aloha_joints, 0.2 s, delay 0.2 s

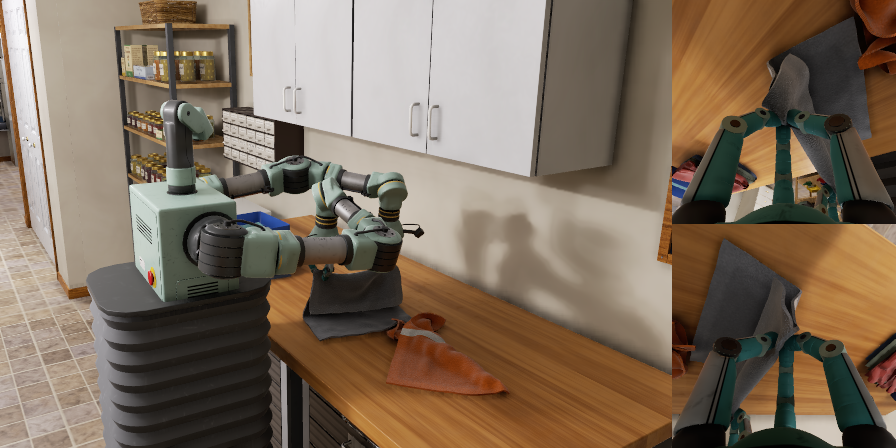R joints 82 8 -75 103 -137 120 150, 426 64 143, 1 14 -99, 13 98 14, 3, tips 0 -14 145, 6 4 143, -4 6 142. L joints 99 2 -104 55 -115 108 -81, 613 38 144, 2 14 -99, -13 -98 -14, 4, tips 0 11 144, 7 -6 143, -8 -6 143. Torso joints 479. Base. Camera -359 -1394 765, 47 84 -28, 87 -49 1
[1.725, 0.038, -1.822, 0.955, -2.011, 1.888, -1.416, 0.03, 0.000, 0.011, 0.144, 0.007, -0.006, 0.143, -0.008, -0.006, 0.143, 1.430, 0.143, -1.315, 1.805, -2.392, 2.090, 2.616, 0.02, 0.000, -0.014, 0.145, 0.006, 0.004, 0.143, -0.004, 0.006, 0.142, 0.479, 0.000, 0.000, 0.000]

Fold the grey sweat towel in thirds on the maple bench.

[1.725, 0.207, -1.798, 1.116, -2.062, 1.908, -1.366, 0.02, 0.000, -0.004, 0.135, -0.011, 0.006, 0.130, 0.010, 0.005, 0.130, 1.440, 0.003, -1.336, 1.681, -2.398, 2.065, 2.596, 0.02, 0.000, 0.003, 0.135, -0.012, -0.007, 0.130, 0.009, -0.006, 0.131, 0.480, 0.001, -0.026, -0.049]
